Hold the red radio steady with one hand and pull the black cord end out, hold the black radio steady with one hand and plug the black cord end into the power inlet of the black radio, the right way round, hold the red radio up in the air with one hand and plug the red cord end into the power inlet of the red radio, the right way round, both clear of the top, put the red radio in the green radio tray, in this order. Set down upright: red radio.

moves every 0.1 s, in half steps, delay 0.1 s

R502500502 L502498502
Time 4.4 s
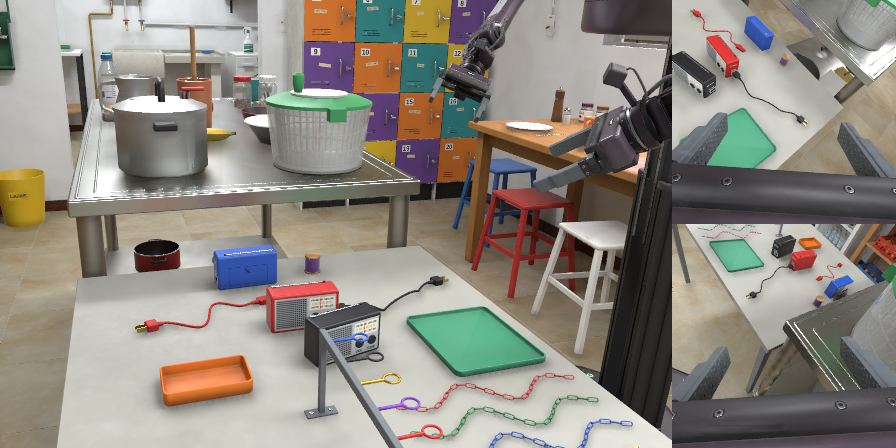C519 R576556632461554425409466522110e640474733 L584557483434555552544473585110e643450477

R502506496500504498500 L499504514500498498500
R503516486502510494460 L492516535502494494470
R502532474501518488460 L485530559503490490500
R502544462501526484460 L479540579503486486500
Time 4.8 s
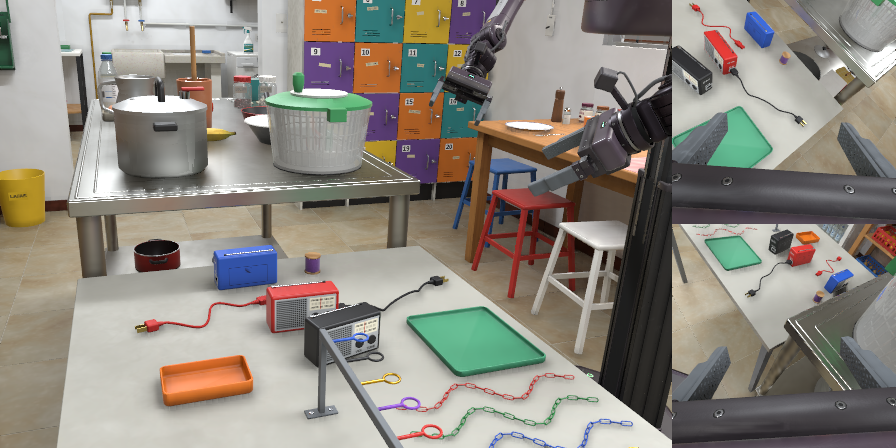C519 R576559629459556428409469527105e638475732 L582560487434556550540470587109e643450477

R503552456503530484460 L475548592503482482500
R503552456503532484461 L475548594503482482500
R505550456501532484500 L477548593503482484500
R505550456501534486500 L477548593503480484500
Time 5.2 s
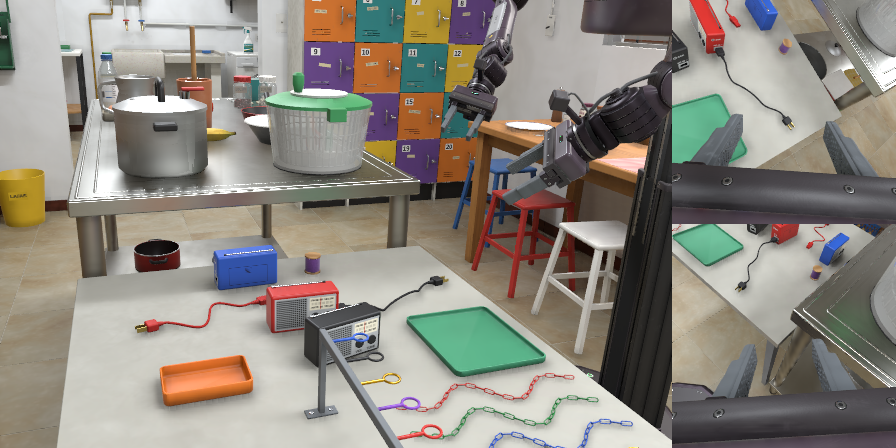C519 R576569621453562438413479544055e628485725 L577570505435562544527464590080e643453476

R505552456501534486500 L477548593503480484500
R503552456501534488500 L475546592503480484500
R503550456499534488500 L475546594503480484500
R505550456499534488500e480558433 L475546594503480484500
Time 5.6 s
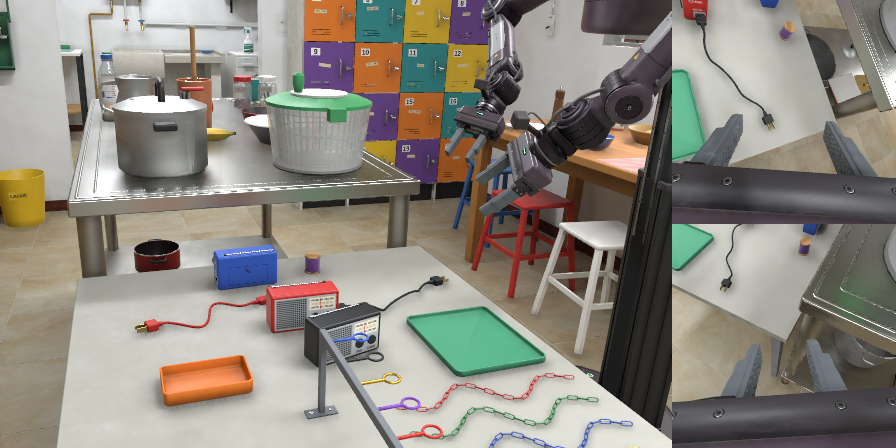C519 R576581610446568451425487565044e621498714 L571581525437569536508460591080e647469475

R506550458499534490500e486558429 L475548594503480486500
R506550458498534492500 L475548592503478486500
R506544462498530494500 L481542581503482488500
R504532472500524496500 L486530563502486492500
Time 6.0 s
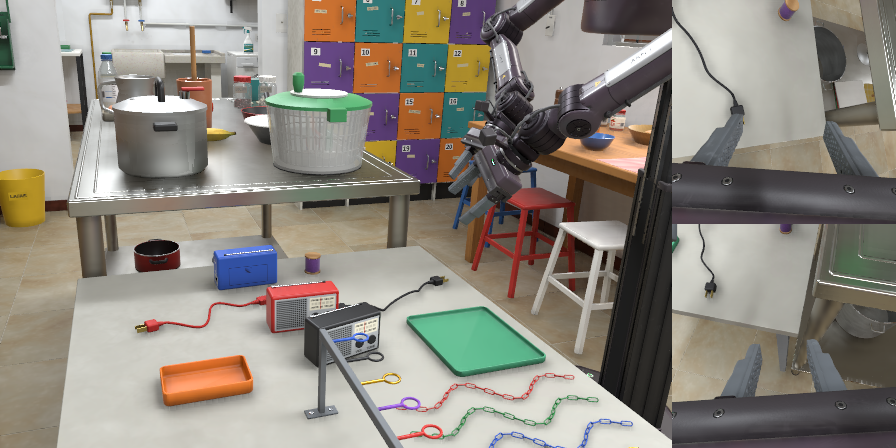C519 R577594599440573467447494584044e618511699 L564593548441576528487457589080e649494482

R503518484500514498500 L492518539500492496500
L499504516500496498500
hold
R502498502
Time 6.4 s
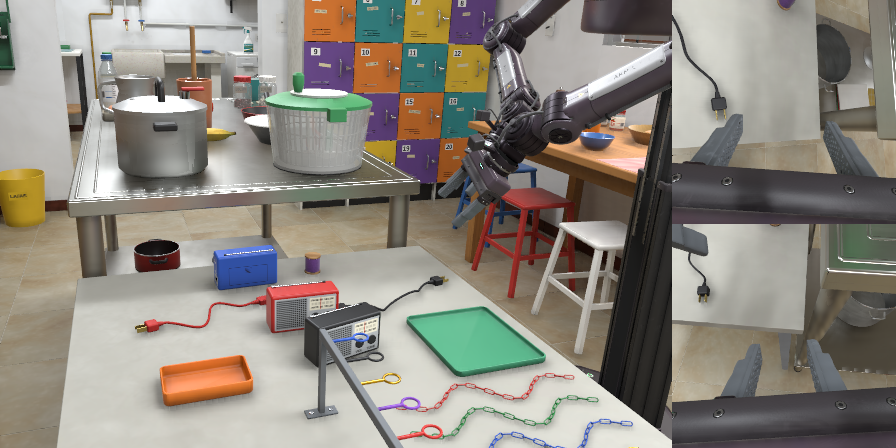C519 R577598596438574472454495589044e619517691 L562597555442578524480457588080e648504487

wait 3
R502498504 L504498502
hold
L504498502
hold
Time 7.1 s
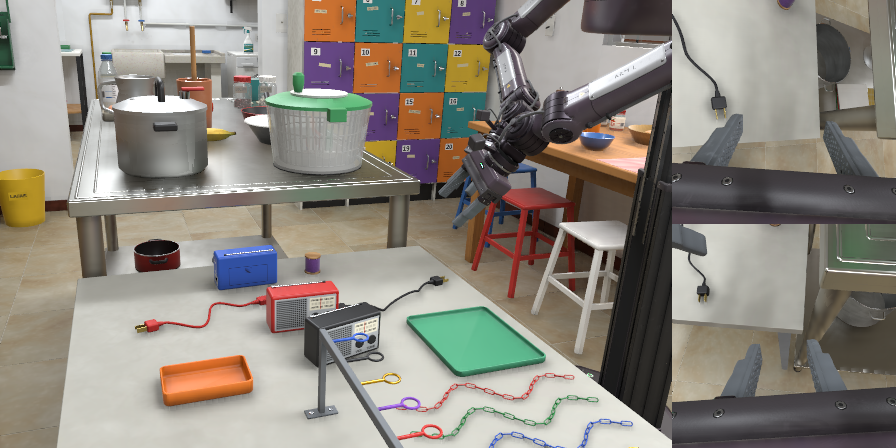C519 R577597596438574472454495589044e619517691 L563597555442578525480457588080e648504487

hold
hold
B503505500
B507512500
B512520500
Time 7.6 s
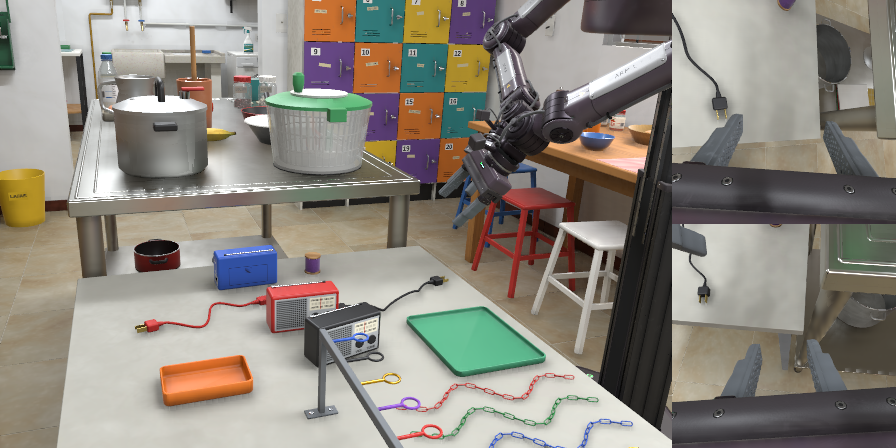C519 R577597595438573472454495589044e618517690 L562596554442577524480457588080e647504486

B517527500
B522535500
B525541500
B528546500
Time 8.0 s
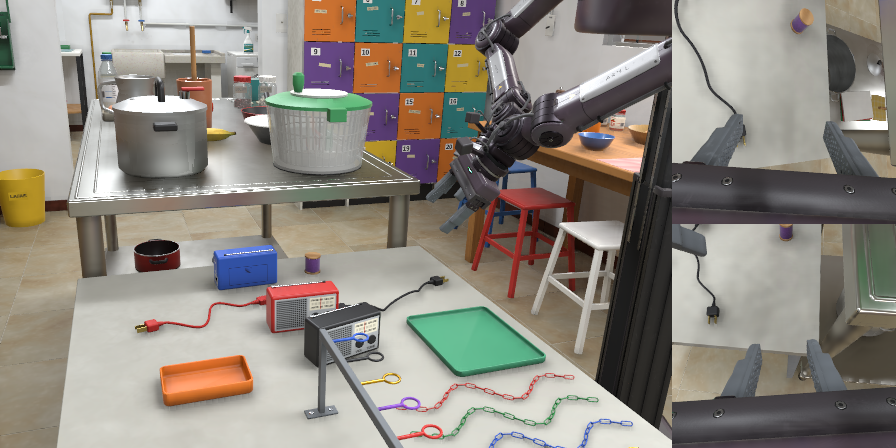C519 R567597583438574472454495589044e610517680 L553596541442578524480457588080e639504476

B531550500
B533553500
B534556500
B535557500
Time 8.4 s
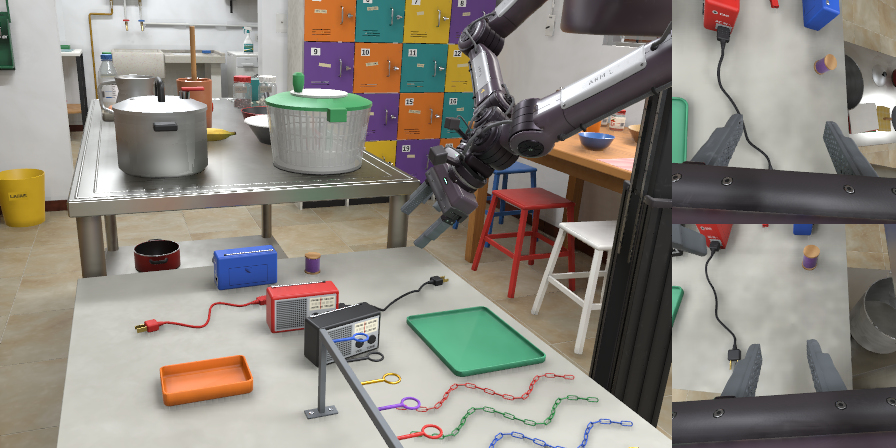C519 R551597561438574472454495589044e595517659 L537596519442578524480457588080e624504455

B536558500
B535557500
B534555499
B532552499
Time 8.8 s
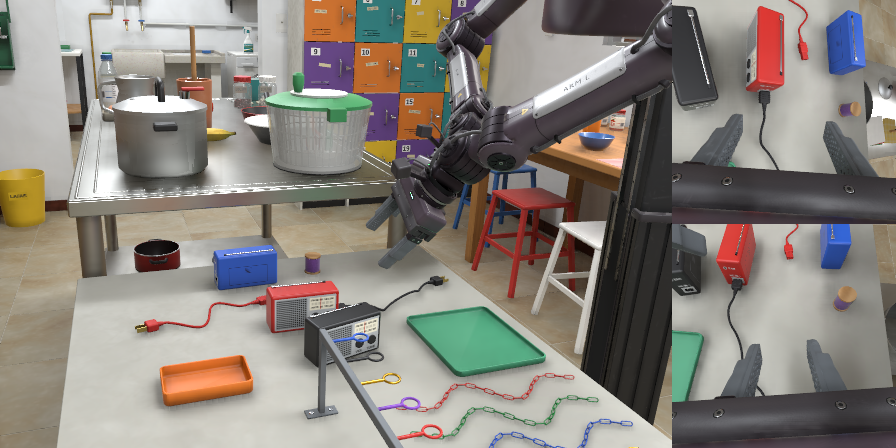C519 R534598536438574472454495589044e578517635 L519597495442578525480457588080e606504431

B530548500
B526543500
B523538500
B519531500
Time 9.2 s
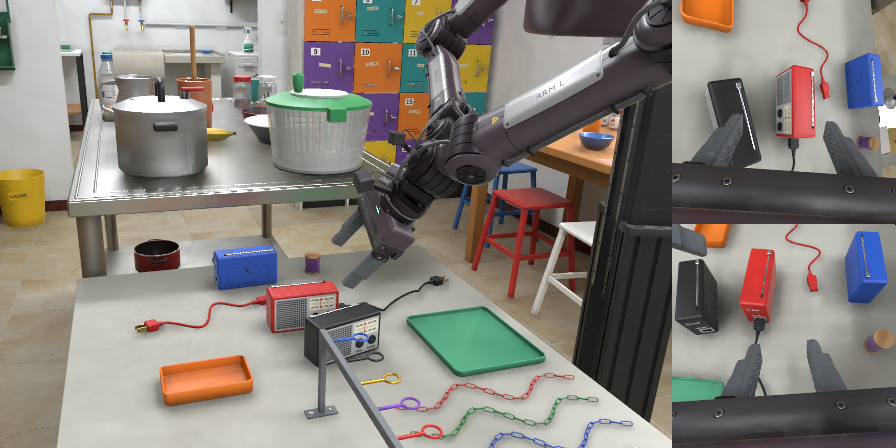C519 R519598517438574472454495589044e563516614 L505597476442578525480457588080e591504410

B515524500
R504498504 B510516500
B505509500
hold
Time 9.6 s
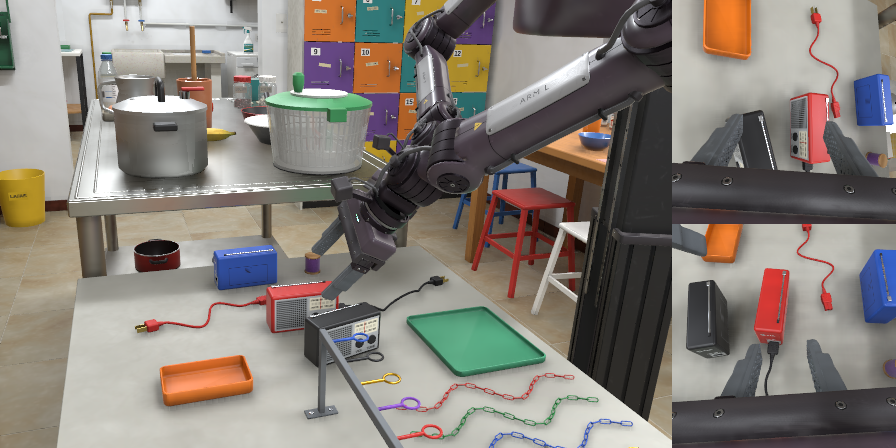C519 R513598508438574472454495589044e555516604 L499597467442578525480457588080e584504399

hold
hold
hold
hold
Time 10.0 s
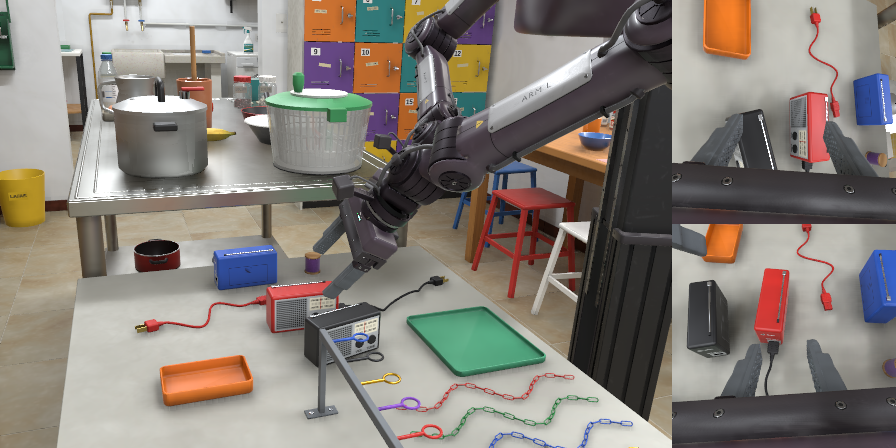C519 R513597508438574472454495589044e555516603 L499596467442578525480457588080e583504399

hold
hold
hold
hold
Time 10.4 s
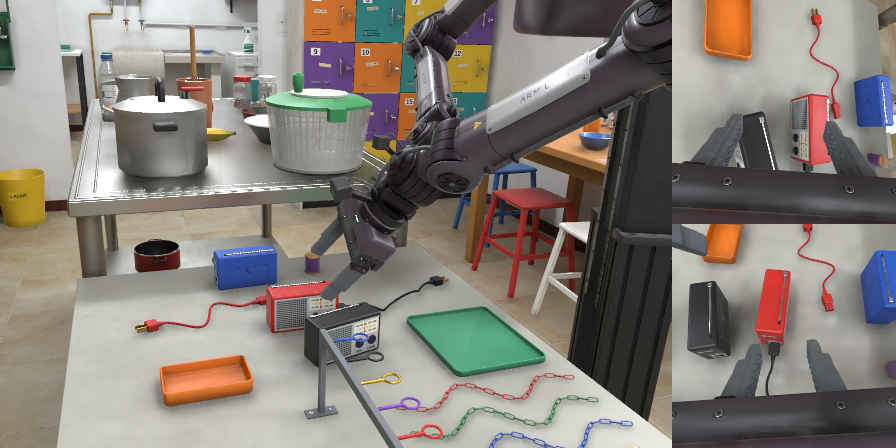C519 R513598508438574472454495589044e555517603 L498597466442578525480457588080e583504399

hold
R504508498500502500500 L497504512496500496500
R506518494498506498500 L489512525490498493500
R508528492498512496500 L480522543483498487500
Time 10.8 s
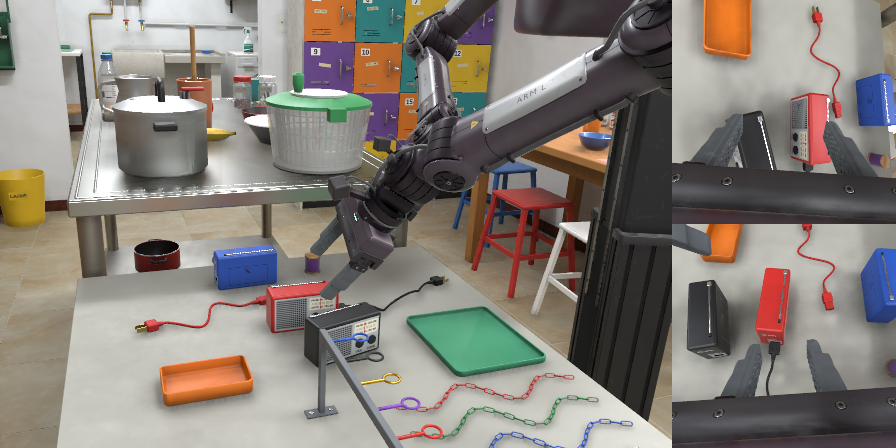C519 R513599507438574473455495589044e555517602 L498597468443579523479460589080e583505400

R509536489496514496500 L475526558477498481500
R511542487496516498500 L472526562475496479500
R511542489496516498500 L474528562473496480500
R510530491498512498500 L476528562475498477500
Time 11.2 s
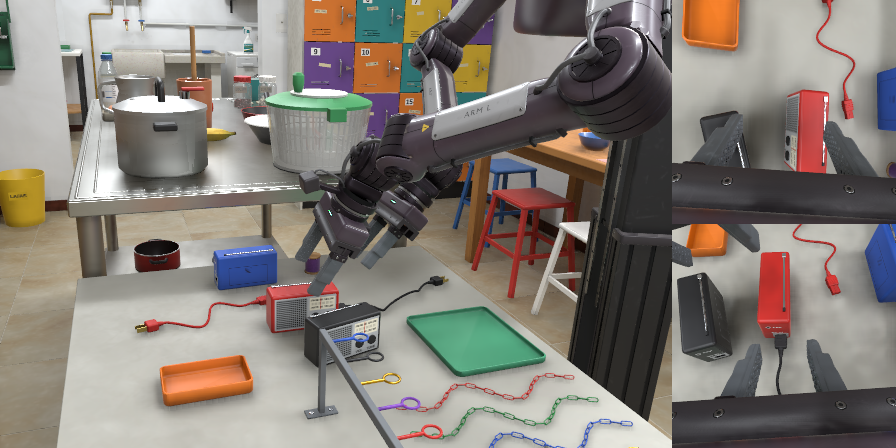C519 R515607504437575478465499594044e557522595 L492604480454589507473479594080e574518413

R508520494498508498500 L475524560477498479500
R506510498 L481516547481498483500
L490510533487500489500
L497504516494500494500
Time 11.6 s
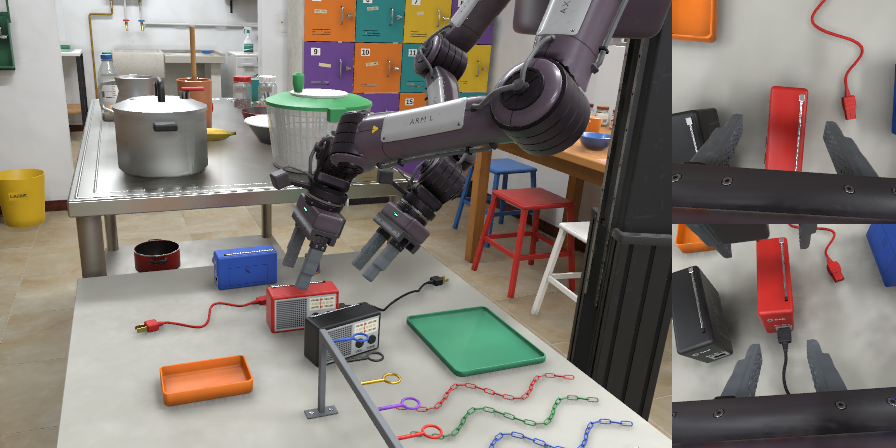C519 R516611503437575480470500595044e559525590 L486609491468594492470498595080e563527433

hold
hold
hold
hold
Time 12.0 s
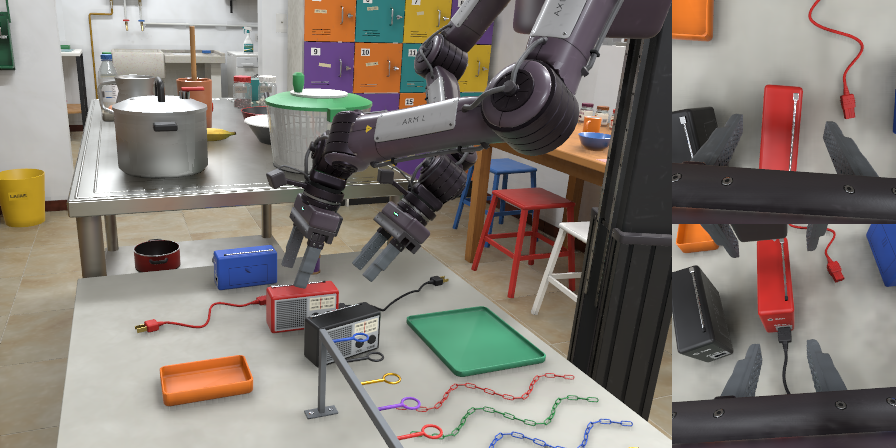C519 R516611503437575480470500595044e559525590 L486609492469595490470500595080e561528437

R496508500 L498514498
R490520499 L494530496
R484534495 L492546496
R477546491 L488556495500498502500
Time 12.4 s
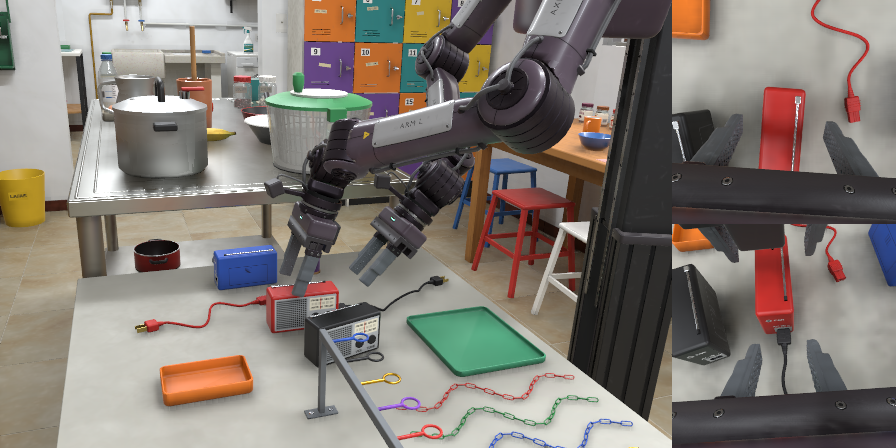C519 R514615503437575480470500595044e560525589 L485614492469595490470500595080e560528438

R475548491 L488556493
R478542493 L490546495
R484534495 L496532498
R488526495 L498518500
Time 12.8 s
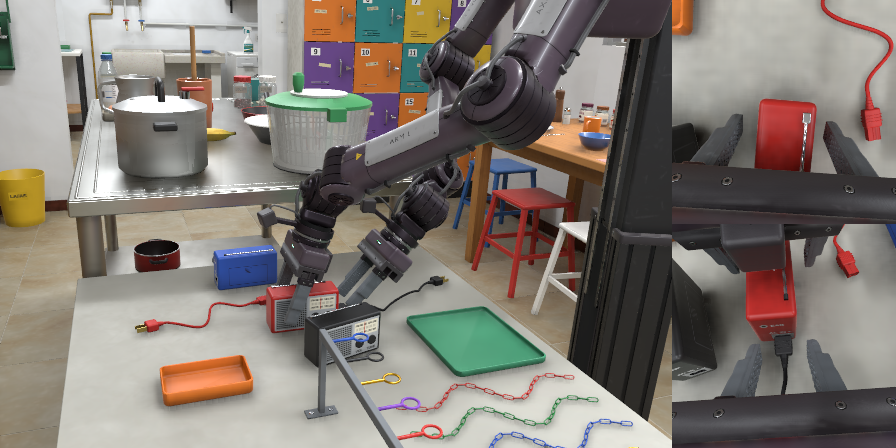C519 R509624501437575480470500595044e561528581 L483625490469594490469500595080e556527443

R492516498 L500508500
R498508500
R500502500
hold
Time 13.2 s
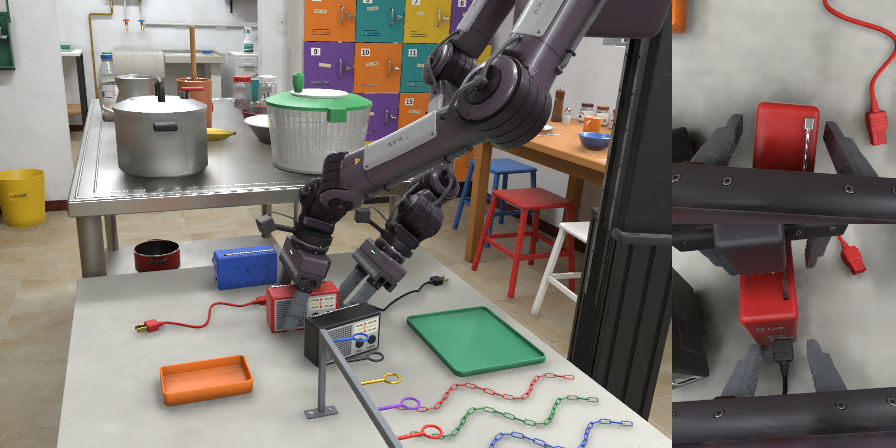C519 R507628500437575480470500595044e562529576 L482628490469594490469500595080e555528445

hold
R502498502502500500460 L502498500500500500460
R502498502502500500460 L502498500500500500460
R502498500500500500460 L502498502500500500460
hold
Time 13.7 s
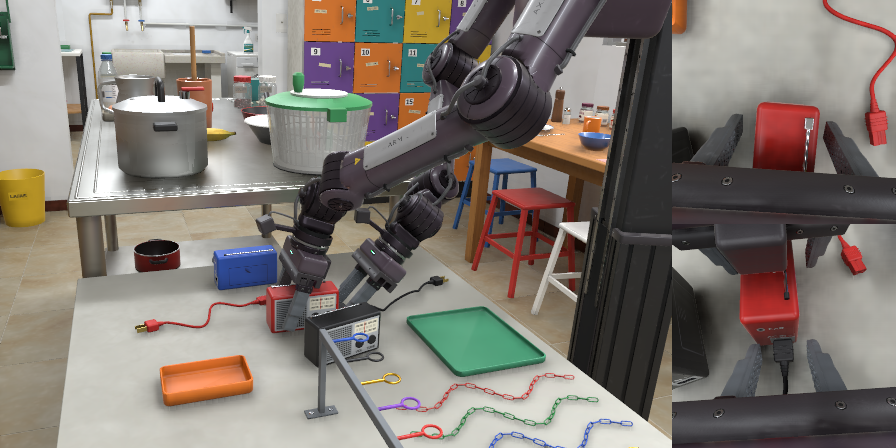C519 R507628500437575481470499595044e562529576 L482628490469594490469500595080e555527444

R502498502500500500462
L502498500500500500460
L502498500500500500460
L502498500500500500460
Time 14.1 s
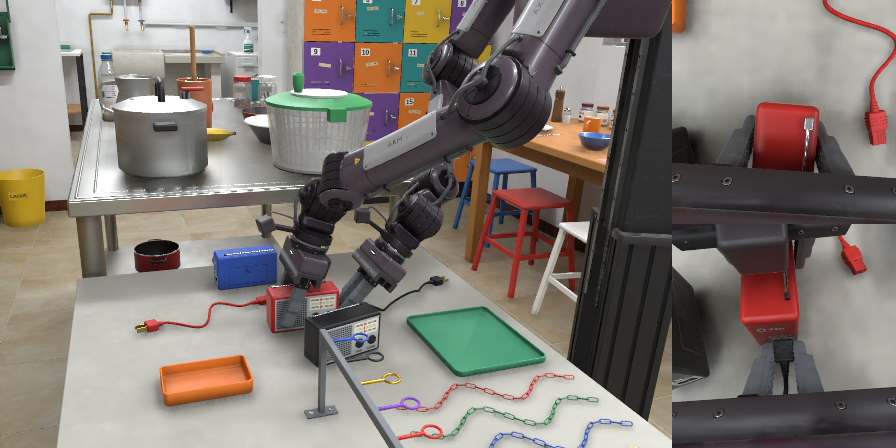C519 R507628500437575481470500595018e562529576 L482628490469594490469500595045e555528445

L502498500500500500490
L502498500500500500490
L502498500500500500490
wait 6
L500498500
R504500502 L498498500500500502500
R508500504500500498500 L496498498498500504500
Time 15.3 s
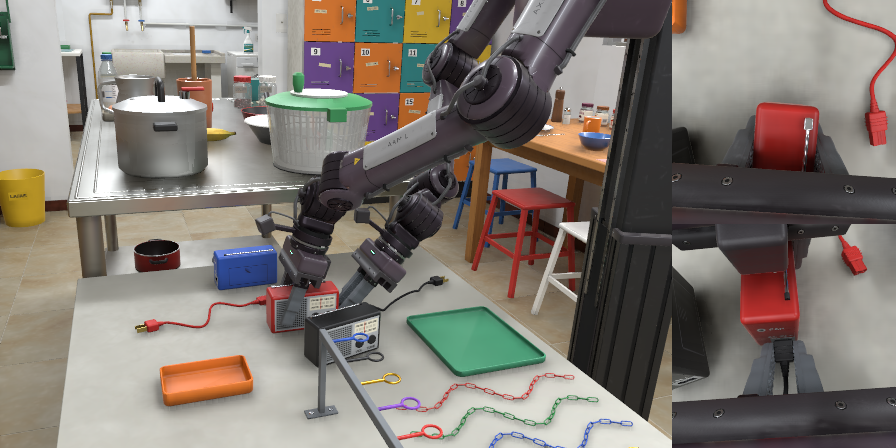C519 R507628500437575480470500595018e562529576 L482628490469595490469500595045e555528445

R512500505 L492498498
R516500505 L490498497498498506500
R522500505502500496500 L490498495
R528500506
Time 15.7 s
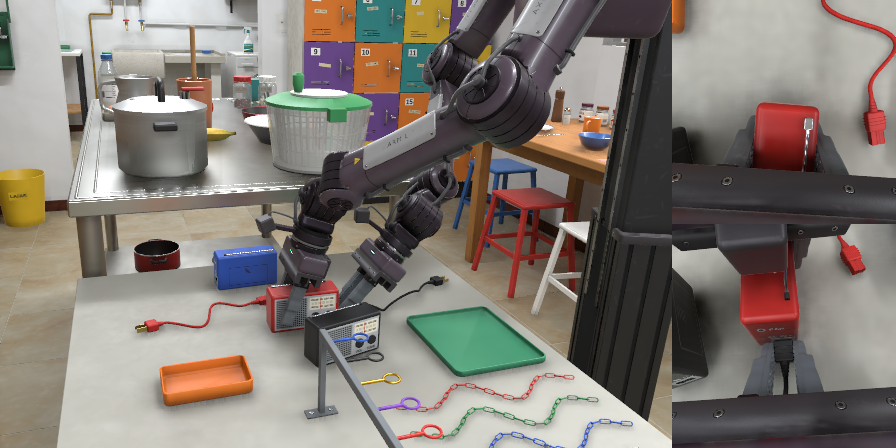C519 R507628501437575480470500595018e562529576 L482628491469594490469500595045e555527445

R535500508500498498500 L492498492498498504500
R539500510500498500500 L494498494500498502500
R537500510 L494498494
R522500507500500500500 L500498500500500500500
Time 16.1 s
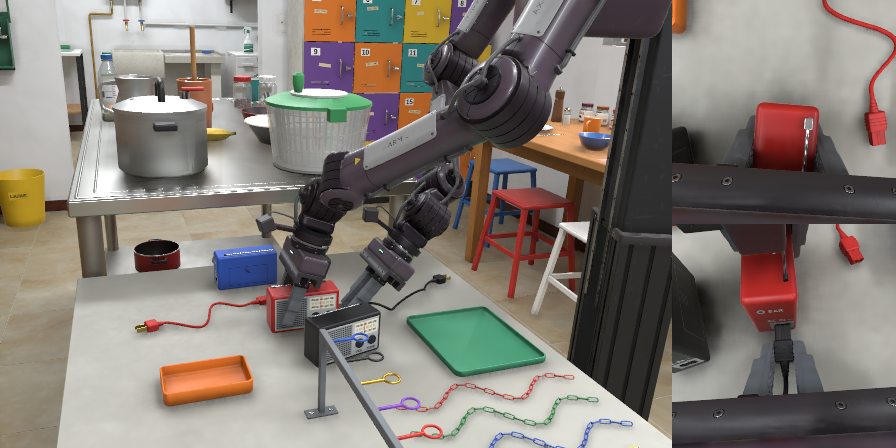C519 R512629502438576480469500595018e563529579 L481628490468594490469500595045e555528445

L506498504
R504500500 L506498504
hold
hold
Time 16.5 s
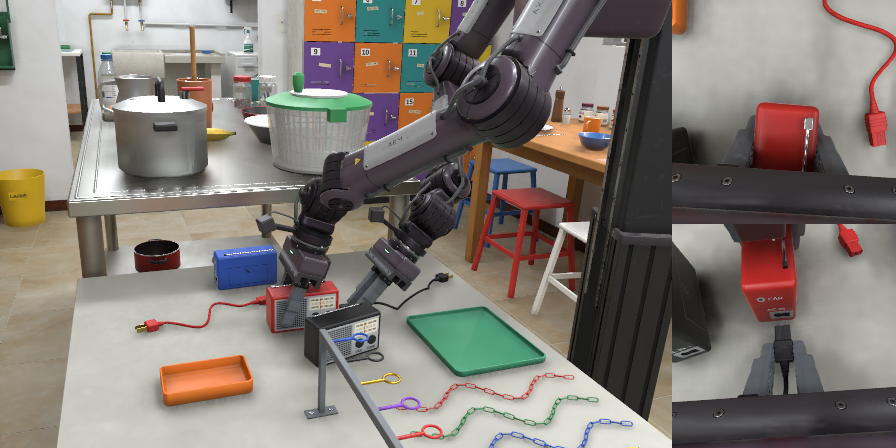C519 R513629502438576480470500595018e563529580 L482628490468594490469500595045e555527445

R502498502
L502498500500500498535
hold
hold
hold
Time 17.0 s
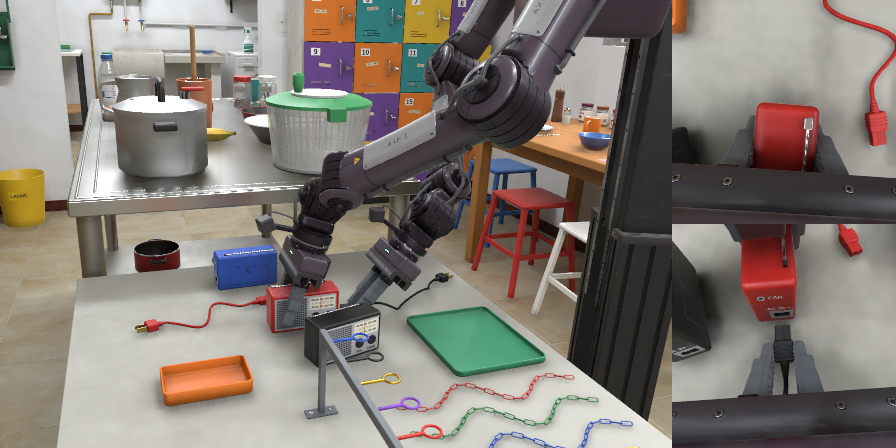C519 R513629502438576480470500595018e563529580 L482628490469594490469500595045e555527445

hold
hold
L502498502
hold
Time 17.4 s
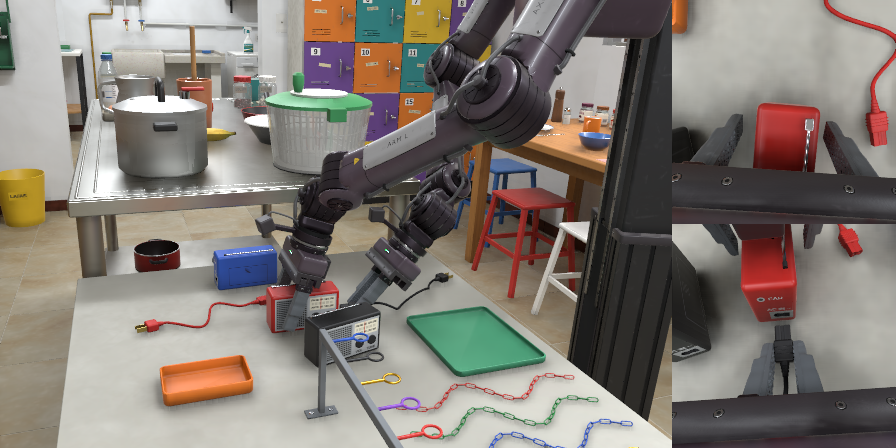C519 R513629502438576480470500595018e563529580 L482628490469595490469500595080e555527445

R502494502 L504494502
R504480502 L506480504
R506466500 L510464503
R510456493496496500500 L516442501502500502500e522502469
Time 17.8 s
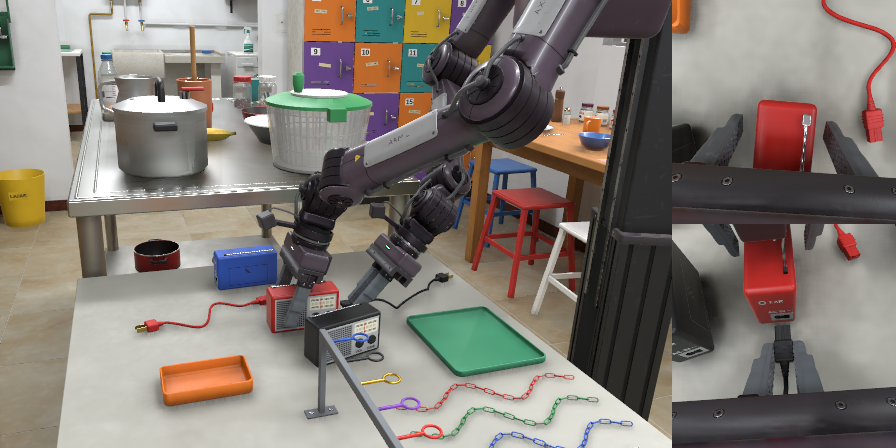C519 R514627502438576480469500595018e563529581 L482626490469595490469500595080e556527444

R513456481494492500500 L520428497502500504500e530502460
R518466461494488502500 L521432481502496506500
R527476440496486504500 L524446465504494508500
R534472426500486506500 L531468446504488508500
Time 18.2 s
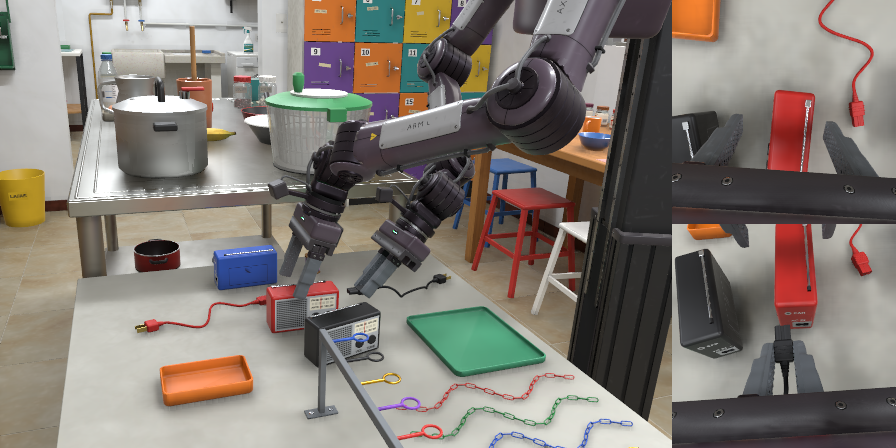C519 R517618496439574473463503593018e560527585 L487611488466594491467497594080e562527434

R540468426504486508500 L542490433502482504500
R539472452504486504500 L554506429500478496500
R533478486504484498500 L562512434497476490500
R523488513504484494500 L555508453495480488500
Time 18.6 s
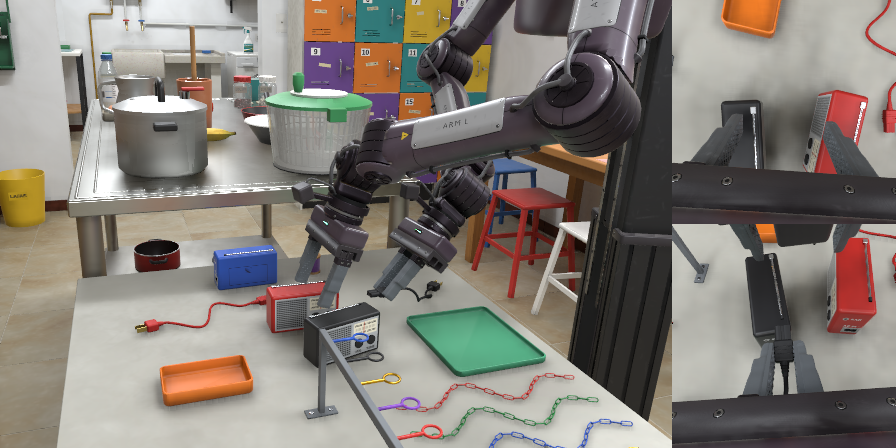C519 R524612483439573469454499589018e559527577 L495609475466593489457495590080e571525422

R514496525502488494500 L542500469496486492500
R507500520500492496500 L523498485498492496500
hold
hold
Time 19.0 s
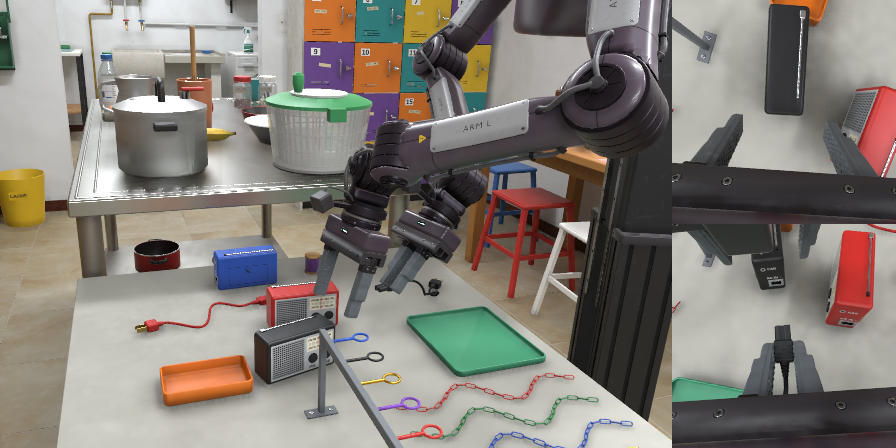C519 R527611487445576465446500584018e558525584 L504610467473595483446500584080e578525420

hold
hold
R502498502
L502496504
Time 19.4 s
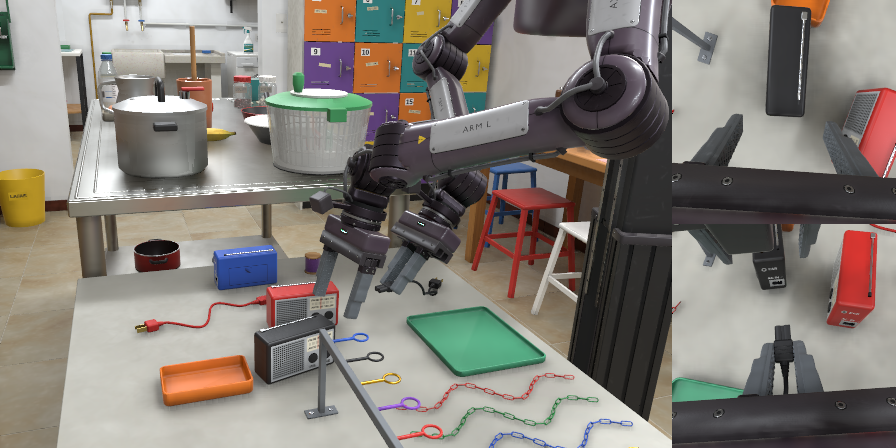C519 R527611486445576465446500584018e558525584 L504610467473595483446500584080e578525420

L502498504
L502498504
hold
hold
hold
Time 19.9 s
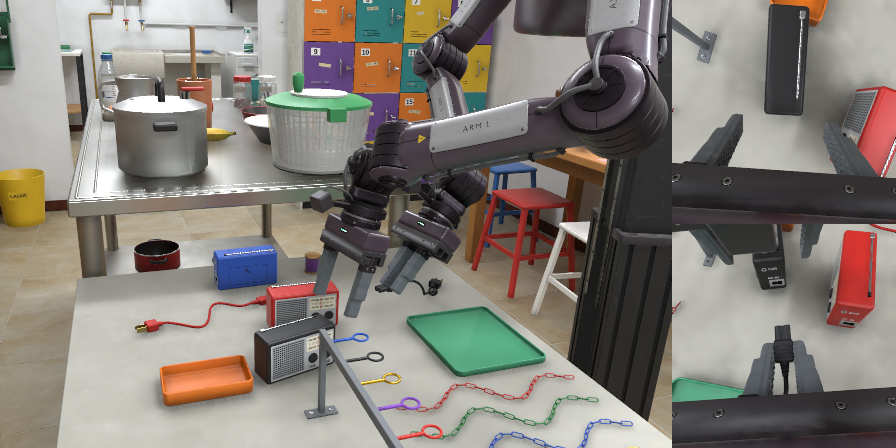C519 R527611486445576465446500584018e558525584 L504610467473595483446500584080e578525420

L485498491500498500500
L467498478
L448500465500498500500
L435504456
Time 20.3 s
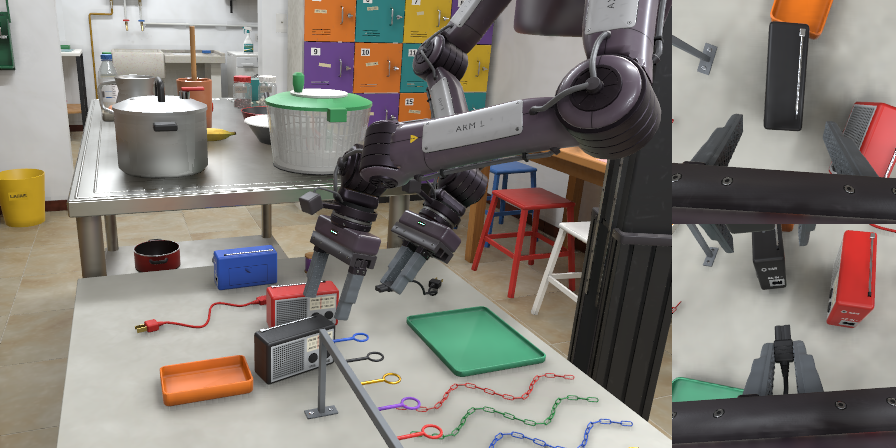C519 R527611486445576465446500584018e558525584 L498610464474595483445500584080e577525421

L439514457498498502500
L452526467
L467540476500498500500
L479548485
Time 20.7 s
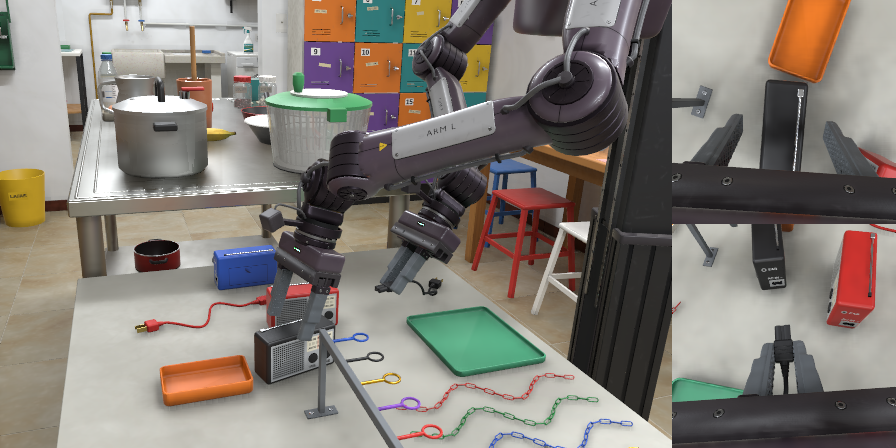C519 R527611486445576465446500584018e558525584 L486615455473595482444500583080e570525423

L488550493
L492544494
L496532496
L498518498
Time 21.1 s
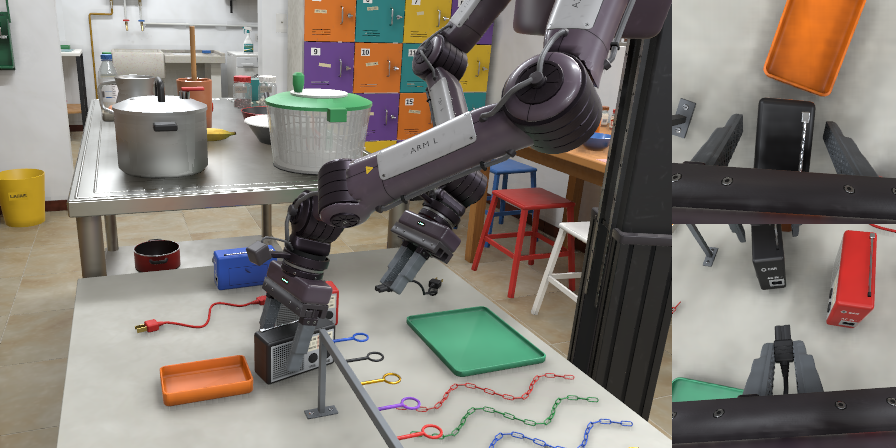C519 R527611486445576465446500584018e558525584 L483626453474595482444500583080e564525428

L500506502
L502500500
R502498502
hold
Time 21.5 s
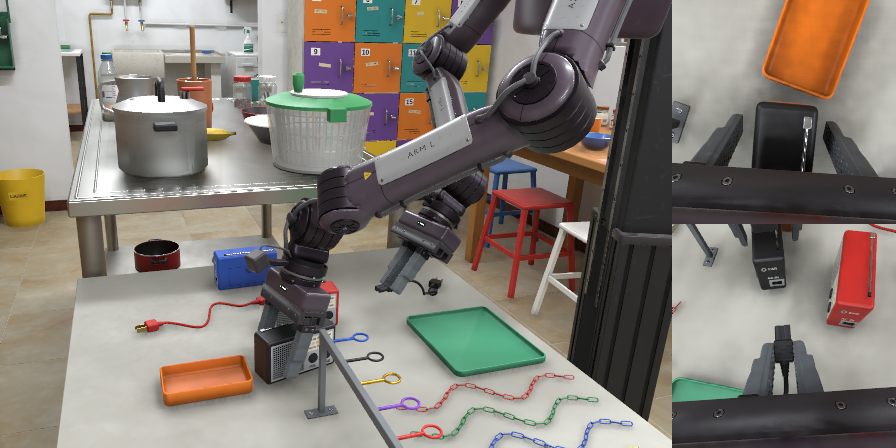C519 R527611486445576465446500584018e558525584 L482628453474595482444500583080e563525429

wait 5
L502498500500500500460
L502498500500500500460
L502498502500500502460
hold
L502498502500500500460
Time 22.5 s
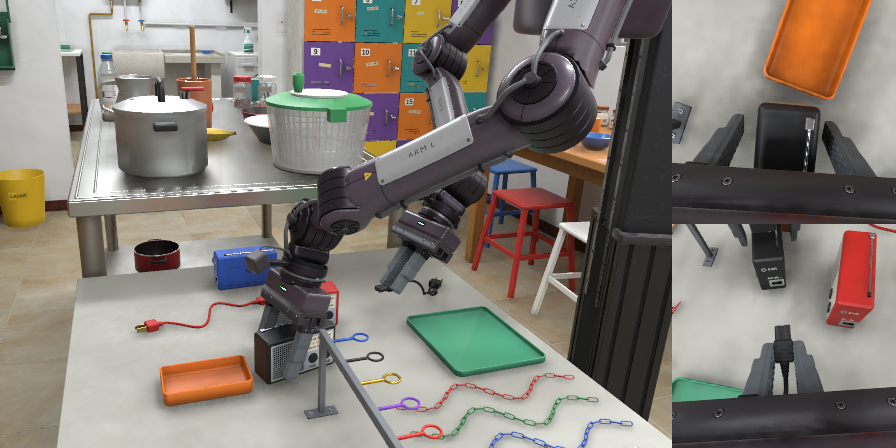C519 R527611486445576465446500584018e558525584 L482628452473595482444500583070e563525429

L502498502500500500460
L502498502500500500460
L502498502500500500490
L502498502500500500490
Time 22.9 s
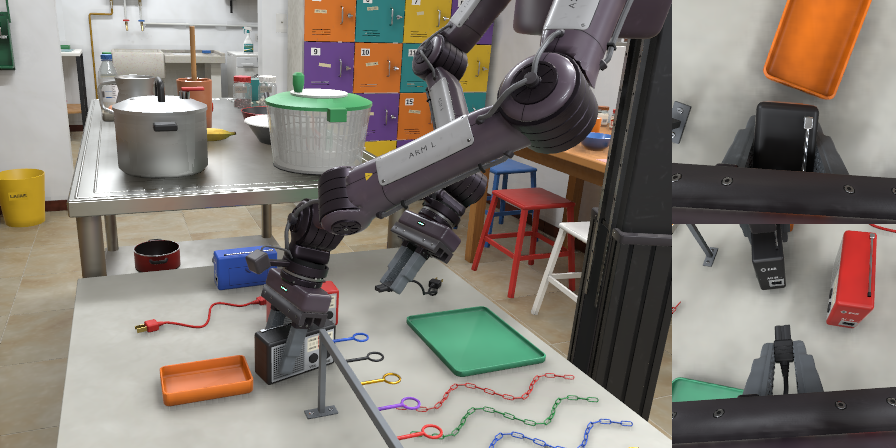C519 R527611486445576465446500584018e558525584 L482628452473595482444500583045e563525429

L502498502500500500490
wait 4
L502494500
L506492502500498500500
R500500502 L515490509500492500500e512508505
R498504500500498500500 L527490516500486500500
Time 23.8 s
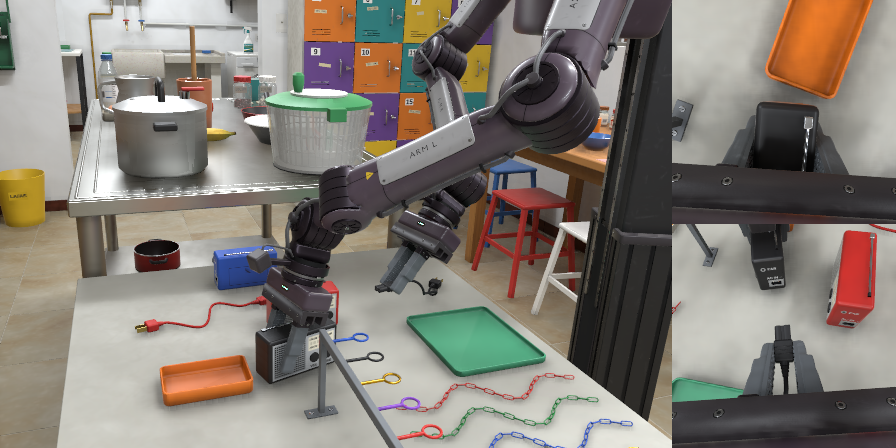C519 R527611486445576465446500584018e558525584 L483627452474595482443500582045e564525429

R494512498502494500500 L537494522500480500500
R486520497502492500500 L539496522500478500500
R478530495500490498500 L533500520500484500500
R474536494500486498500 L521502513498490500500
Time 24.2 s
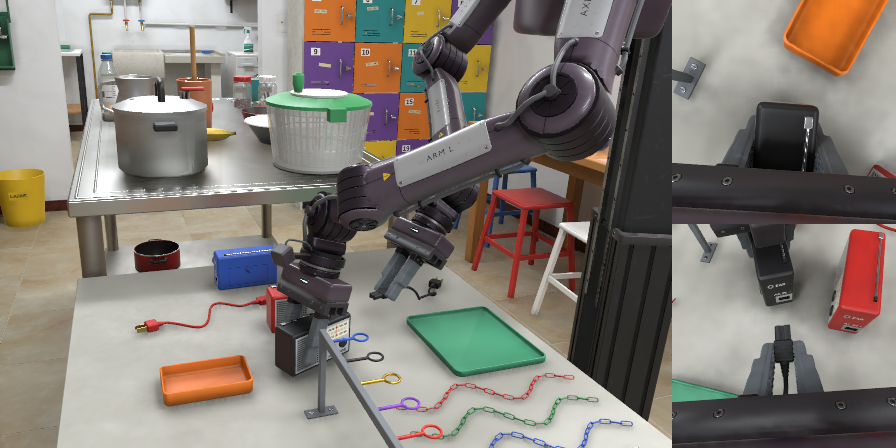C519 R524615485447576463442499582018e557525582 L491626457477595478431500573045e569528429

R472538494500484500500 L510504507
R472538496500484500500 L504502504500498500500
R476534493500486500500 L500498502
R478530495500490500500
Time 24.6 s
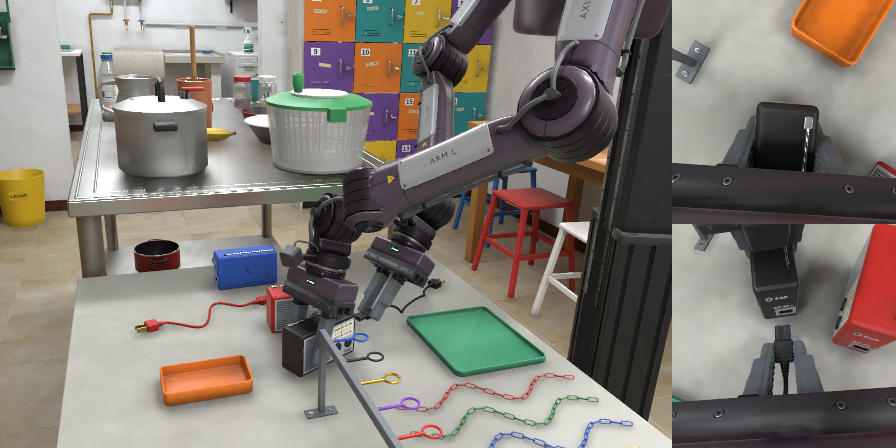C519 R517624484452577457433499574018e557525578 L492628458477595477429500570045e570529430

R488522497500492500500
R494512498
R498506500
hold
